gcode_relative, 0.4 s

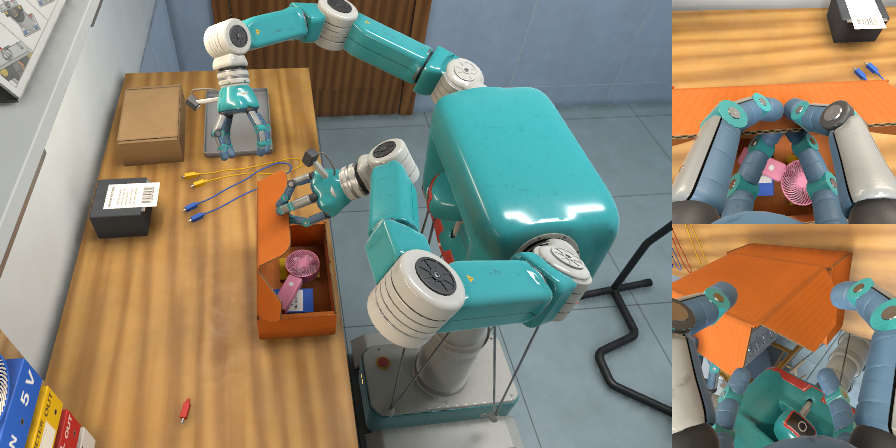R 530 -106 244, -8 62 -78, -79 -52 -34, 83, tips 0 -49 123, 49 0 123, 0 48 123, -48 0 123. L 462 64 249, 85 -10 -52, 30 -72 63, 4, tips 0 9 124, 10 0 123, 0 -8 122, -7 0 124. Base. Camera 474 725 958, -11 -65 -75, -99 12 3

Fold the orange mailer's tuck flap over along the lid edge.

T1 G91 G1 X0.0 Y0.0 Z0.0 A0.0 B0.0 C0.0 S83.8
T2 G91 G1 X-2.8 Y-0.4 Z-29.6 A-0.7 B-15.8 C0.1 S0.0
T2 M100 (middle) 0.0 2.3 -1.2
